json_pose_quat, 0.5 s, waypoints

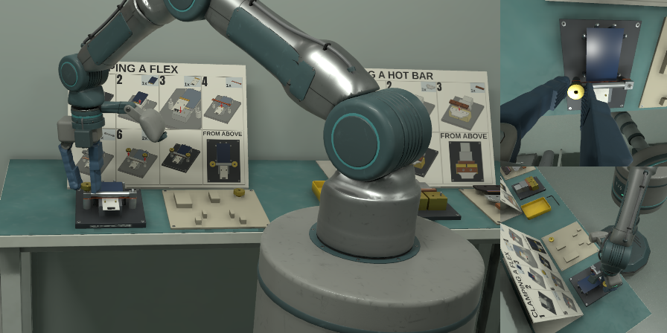R 589 381 64, -2 -8 -100, -35 -93 8, 24. Camera -1053 498 727, 90 -25 -34, -24 -97 7
{"arm": {"position": [0.589, 0.381, 0.064], "rotation": [0.040, 0.984, -0.176, -0.004], "gripper": 0.024}}

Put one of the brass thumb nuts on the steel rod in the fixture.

{"arm": {"position": [0.581, 0.393, 0.064], "rotation": [0.030, 0.707, -0.706, -0.031], "gripper": 0.015}}
